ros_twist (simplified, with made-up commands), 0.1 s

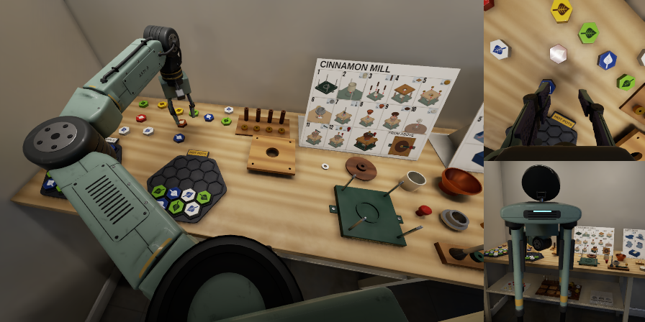R 826 99 95, 0 0 -100, 27 -96 0, 50. Base. Head -10 52. Camera 230 -14 541, 61 -11 -79, -17 -98 0

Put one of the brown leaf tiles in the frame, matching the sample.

twist: {linear: {x: 0.000, y: 0.000, z: 0.000}, angular: {x: 0.00, y: 0.00, z: 0.00}}
gripper: {position: 0.050}
cmd_vel: {linear: {x: 0.074, y: 0.192}, angular: {z: 0.05}}
head: {pan: 0.00, tilt: 0.00}
